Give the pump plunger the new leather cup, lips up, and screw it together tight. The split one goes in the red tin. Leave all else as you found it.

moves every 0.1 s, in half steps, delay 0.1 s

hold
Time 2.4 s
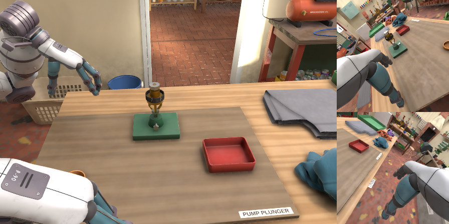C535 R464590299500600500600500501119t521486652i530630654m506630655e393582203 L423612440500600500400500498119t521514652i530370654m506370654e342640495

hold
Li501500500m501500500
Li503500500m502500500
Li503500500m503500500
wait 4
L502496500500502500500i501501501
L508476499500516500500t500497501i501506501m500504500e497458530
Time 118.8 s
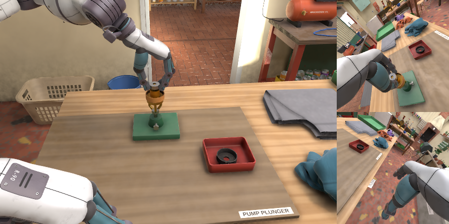C535 R464590299500600500600500501119t521486652i530630654m506630655e393582203 L490598424499600501400500494022t522464654i534422655m509421654e377547501

L502500502496582500500
L502500502496582500500e493524509
L504500502496580500500
L504500502496580500500
L504500502498582500500e532522484
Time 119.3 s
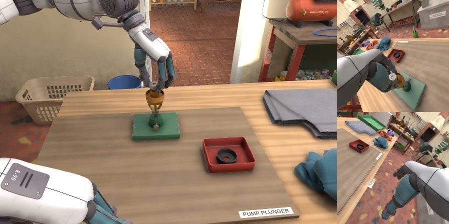C535 R464590299500600500600500501119t521486652i530630654m506630655e393582203 L490598425500600501420500561022t521464654i534422655m509421654e376554503

L504500500498584500500
L504500500498588502500
L504500500498594502500e573512451
L504498500500602502500
L504498500500610502500
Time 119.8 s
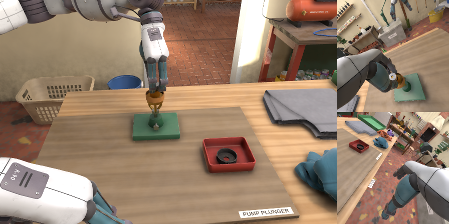C535 R464590299500600500600500501119t521486652i530630654m506630655e393582203 L490598425501600500485500599022t522463653i534422655m509421654e390557494

L504500498500614502500e600494408
L504498498500616502500e595480401
L504496498502604502500t499483495
L504498498502582502500
L502498498502564502500e540482445
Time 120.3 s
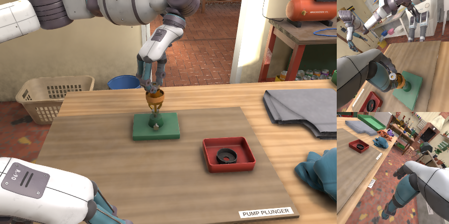C535 R464590299500600500600500501119t521486652i530630654m506630655e393582203 L490598425501600499570500571022t522463653i534421655m509420655e410557474

Re500502498 L502498496502558502500e526440449
L502498496502558502500e518402442
L500498496502560500500e513390438
L500498498502562500500e509398435
L500498500502562500500t499485496i498508498m500506498e507414437
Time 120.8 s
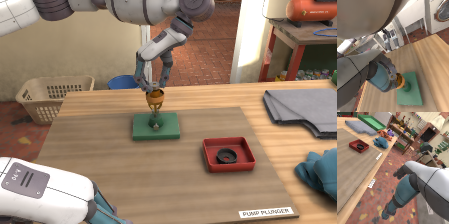C535 R464590299500600500600500501119t521486652i530630654m506630655e393582203 L490598425500600499596500527022t521463653i534421655m509420654e414537460

L500498500502554500500t500494498i499503499m500502499e504438451
L500496498502540500500t501500500i500499500m500499500e501462470
L500498500502524500500t500501500
L500498500i500499500m500499500
Lt499500500i500499500m500499500
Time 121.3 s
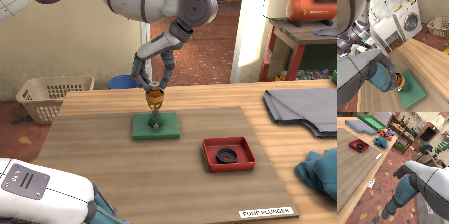C535 R464590299500600500600500501119t521486652i530630654m506630655e393582203 L490598425500600500600500491026t521465654i534420655m509419655e415528453

Lt500502500i500498500m500498500
Lt500506500i500494500m500494500
Lm500494500
Lm500497500
Lt500501500m500501500
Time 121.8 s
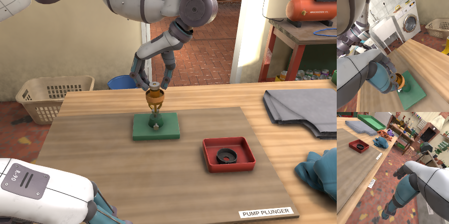C535 R464590299500600500600500501119t521486652i530630654m506630655e393582203 L490598425500600500600500491037t521471654i534414655m509412655e415528453

L500500500500484500500t500499500
L500500500500442500500
L500502500500406500500
L500502502498390500500e472536572
L498502502498388500500e455548596
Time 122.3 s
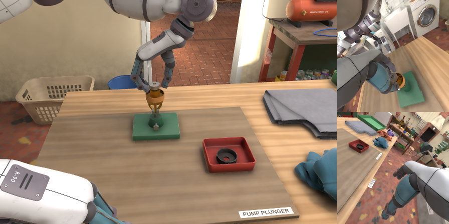C535 R464590299500600500600500501119t521486652i530630654m506630655e393582203 L490598424500600501594500534036t521470654i534413655m509414655e412533461

L498500502498386498500e442562613
L498500502498386498500e427560617
L500498502496384498500
L498496500496384498500e406502595
L498496500496386498500
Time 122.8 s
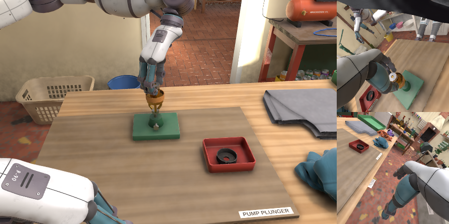C535 R464590299500600500600500501119t521486652i530630654m506630655e393582203 L490598425499600501523499597036t521470654i534413655m509414655e394542486

L498498498498390496500e403474569
L498500500498400496500
L498498498498410496500e429458534
L498500500498420498500
L500500498498426498500
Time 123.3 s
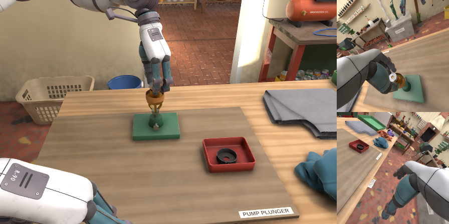C535 R464590299500600500600500501119t521486652i530630654m506630655e393582203 L490598425499600500440499580036t521470654i534413655m509414655e376533497

L500502500500432498500e468468506
L500500500502434498500e479486506
L500500500502434498500e489502507
L500500500502432498500e499512506
L500498500502432498500e508518503
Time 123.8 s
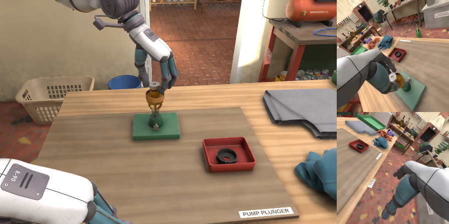C535 R464590299500600500600500501119t521486652i530630654m506630655e393582203 L490598425499600499406499533036t521470654i534413655m509414655e372530498

L500498500502426498500e522526498
L502500500502416498500e541538489
L502500498502406500500e560546479
L502500500502396500500e576536461
L502500500504390500500
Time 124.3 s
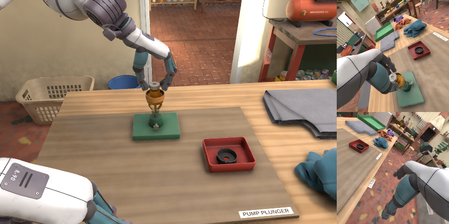C535 R464590299500600500600500501119t521486652i530630654m506630655e393582203 L490598425500600498407499463036t521470654i534413655m509414655e383539495

L502500498504386500500
L502498498504384502500e586464408
L500498498504384502500e582466404
L500496500504384504500e576474405
L500500500504384504500e564466404
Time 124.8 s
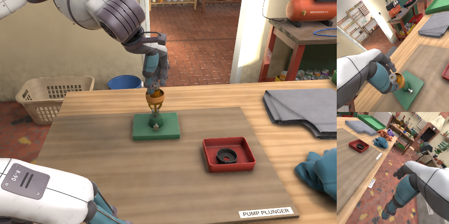C535 R464590299500600500600500501119t521486652i530630654m506630655e393582203 L490598424501600498479498402036t521470654i534413655m509414655e402534475

L502500500502384504500e553458403
L502496500502384502500e544456408
L500496500502390502500t500497500i500503500m500502500e535464419
L500496500502418502500t500493500i500507500m500506500e523470439
L500498500502450502500t500490500i500510500m500509500e508464451
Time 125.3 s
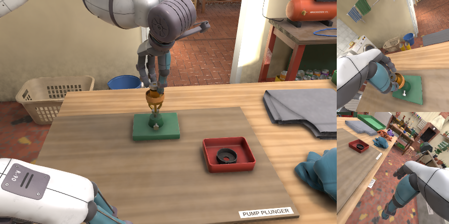C535 R464590299500600500600500501119t521486652i530630654m506630655e393582203 L490598424501600499569499428033t521469654i534415655m509415655e412524455

L500498500500476502500t500494500i500507500e502468466
Lt501500499i500507499m500500499
Lt501492498i499504499m500503498
L500500502t502485496i498506498m500506497
hold
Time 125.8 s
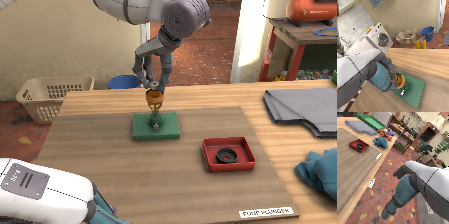C535 R464590299500600500600500501119t521486652i530630654m506630655e393582203 L490598424500600499580500440024t521465654i534422655m509420654e412521451

hold
L500498500500546500500i499506498
L498500500500590500500m500506498e469472528
L498500500500616498500t502486496e456476553
L498500502500616498500t502484496i499507498m500507498e453510584
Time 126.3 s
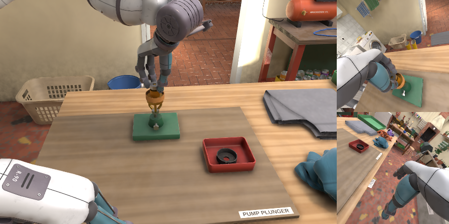C535 R464590299500600500600500501119t521486652i530630654m506630655e393582203 L490598424499600500550500414023t521464654i534422655m509421654e407517456

L500500502500618498500t501482495i499508497e448538607
L500502502498618498500t501482495i498509497m500508497e443560617
L500500502498618498500e435572620
L498500502498616498500e431588619
L500502502498616498500i499508498e430602611
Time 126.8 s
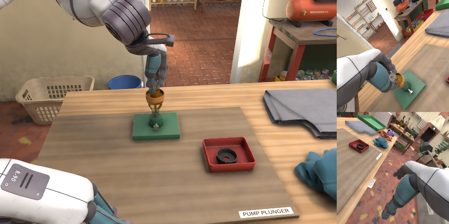C535 R464590299500600500600500501119t521486652i530630654m506630655e393582203 L490598424499600500452500412022t521464653i534422654m509421654e394531483

L500500502498616498500
L500500502498610498500
L500500502496602498500
L500500502496594498500e443536547
L502500502496588498500
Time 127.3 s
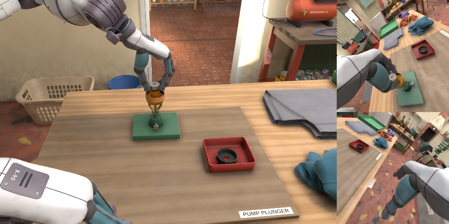C535 R464590299500600500600500501119t521486652i530630654m506630655e393582203 L490598424500600501401500487022t522464653i534422655m509421654e378547501

L502500502496582500500
L502500502496580500500
L502500502496578500500e500522504
L502500502496578500500
L504500500496574502500
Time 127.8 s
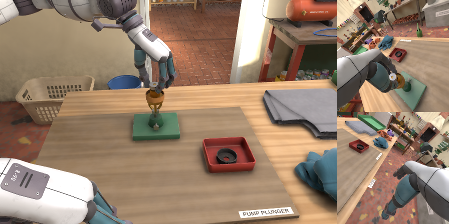C535 R464590299500600500600500501119t521486652i530630654m506630655e393582203 L490598425501600501417500555022t522464653i534422655m509421654e375553503

L504500500496568502500e530518484
L504500500498564502500
L504500500498562502500t500481495m499506498
L504500500498562502500
L504500500498562502500e548508466
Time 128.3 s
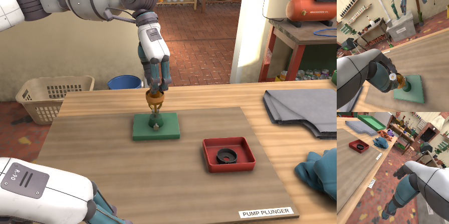C535 R464590299500600500600500501119t521486652i530630654m506630655e393582203 L490598425501600500460500592022t522464654i534422655m509421654e384557498

L504500500498562502500
L504498498500562502500
L504500498500562502500e555502453
L504500498500562502500t499482495
L504498498500560502500
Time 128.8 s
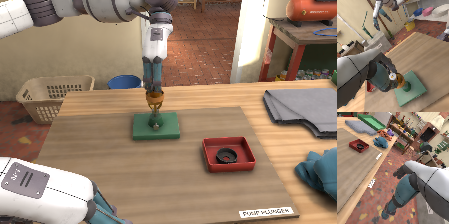C535 R464590299500600500600500501119t521486652i530630654m506630655e393582203 L490598425501600500513500599022t522464654i534422655m508421654e396558489

L504500498500560502500e554486446
L504498498500562502500
L502498498502562502500t496482495
L500502498500480500500
hold
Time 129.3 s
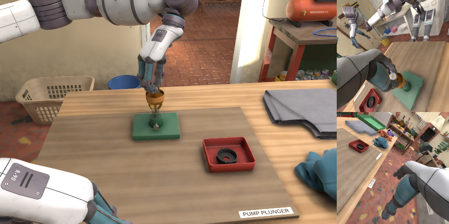C535 R464590299500600500600500501119t521486652i530630654m506630655e393582203 L490598425501600499559500580022t524464654i534421655m508422654e405558480

L496498504i498511497m501503499
Lt503484496m501507498
hold
Lt502491498i498506498m500503499
L498498500500500502500t499499500i499500500m499500500
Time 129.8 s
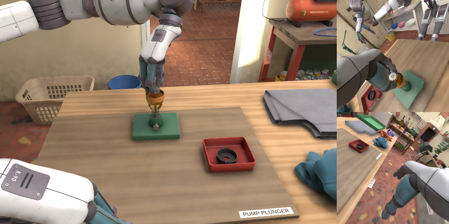C535 R464590299500600500600500501119t521486652i530630654m506630655e393582203 L490598425501600499541500591021t518463653i535421655m509422654e402558483

L500498498t499500500i500499500m499499500
Li500499500m500499500e503490494
L502498496502500502500t500500499i500499500m500498500
Lt500500499i500499500
Lt500503499i500496500m500495500
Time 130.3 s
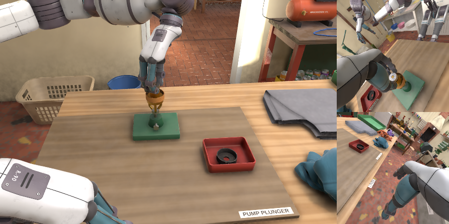C535 R464590299500600500600500501119t521486652i530630654m506630655e393582203 L490598424500600500541500591026t517466653i535419655m508419655e403558482

Lt502505500i499495500m500495500
Lt505499500i498507499m501504500
Lt504499500i499508499m501508500
Lm501510500
Li500501500m500505500
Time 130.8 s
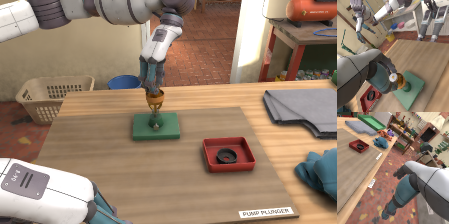C535 R464590299500600500600500501119t521486652i530630654m506630655e393582203 L490598424500600500541500591026t521468653i534421655m509422655e403558482

L500500502t501498500i499502500m500501500
Lt501494499i499504499m500501498
Lt501492499m500502498
Li499505498m500503498
Lt501492498i499506498m499504498
hold
Lt501492498
Lm500504499
hold
Lt501490498i499508498m500505499
Lt502480494i498512496m500509496
Lt504469490i498517494m499514494
L500498500500512500500i498517494
L500498500498526500500i497518494m499514494
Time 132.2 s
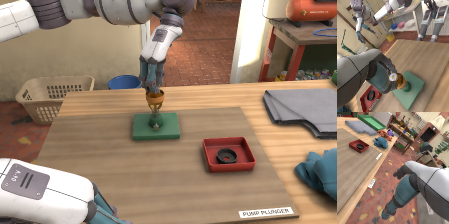C535 R464590299500600500600500501119t521486652i530630654m506630655e393582203 L490598424499600500541500591021t520464653i534422654m508425654e403558482

L500498500500534500500t504470490e527496471
L500498500500534500500m500512495
L500498500500534500500
L500498502500532502500
L498498502502532502500e521492471
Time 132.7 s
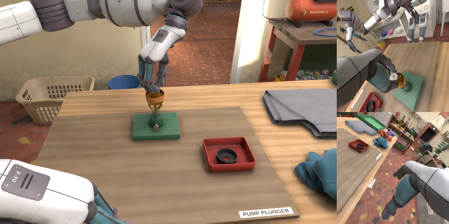C535 R464590299500600500600500501119t521486652i530630654m506630655e393582203 L491598424500600499565501576020t524464653i534420655m508427653e409558475

L498498502502530500500t499470489i497521493m500509495
L498498502500524500500
L498498502500516500500
L498498502500512500500
L496498502502512500500t497471489m500509496
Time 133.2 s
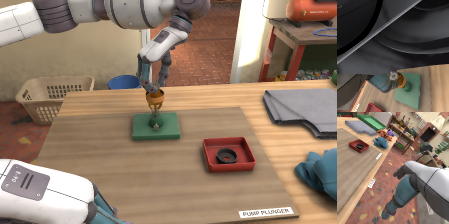C535 R464590299500600500600500501119t521486652i530630654m506630655e393582203 L491598424499600500578501563019t525463653i534420655m508428653e412557471

L496498504502512500500e503492494
L498498504500512500500
L498498502500512500500t495471489e503484492
L498498502500512500500e501478492
L496498502500512500500e497472494
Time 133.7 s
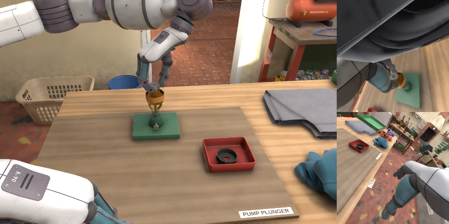C535 R464590299500600500600500501119t521486652i530630654m506630655e393582203 L491598424499600500583501555019t524463653i534419655m508427653e413554469

L496498502500510500500
L498498504500512500500e501480494
L498500502500500500500e500502500
Lt495472489m501508496
L498500504500496500500
